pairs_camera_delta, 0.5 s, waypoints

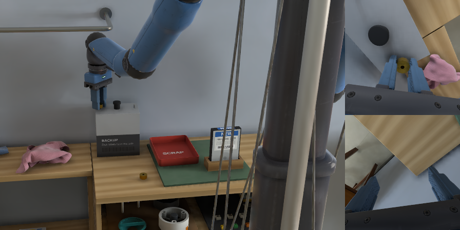R 444 -63 1837, -3 89 46, -93 -20 32, 94. L -262 -38 1779, -2 93 37, -54 30 -79, 24. Base. Camera 813, 3 -93 -37

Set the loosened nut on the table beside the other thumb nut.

R: position x=+1 y=+0 z=-1 rotation rx=+0.0 ry=+0.0 rz=+0.1 | L: position x=+0 y=-2 z=-1 rotation rx=+1.0 ry=-53.2 rz=-21.1 grip=-12 | base forward=+0 left=+0 turn_left=+0.0
